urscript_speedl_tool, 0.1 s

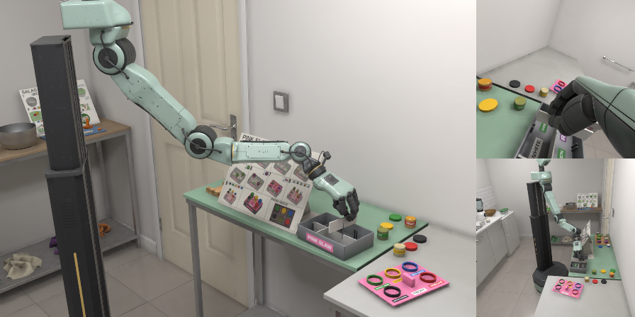R 341 784 1635, 29 96 2, 58 -15 -80, 0, tips 20 47 147, 31 63 149, 9 64 149, -13 52 67. Base. Camera 891, -1 33 94, 100 4 0

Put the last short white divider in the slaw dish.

speedl(in_tool([-0.006, -0.004, 0.025, 0.00, 0.00, 0.00]), a=5)
rq_move(255)
set_thumb([0.000, 0.000, 0.000])
set_index([0.000, 0.000, 0.000])
set_middle([0.000, 0.000, 0.000])
set_ring([0.000, 0.000, 0.000])
set_base([0.000, 0.000, 0.00])
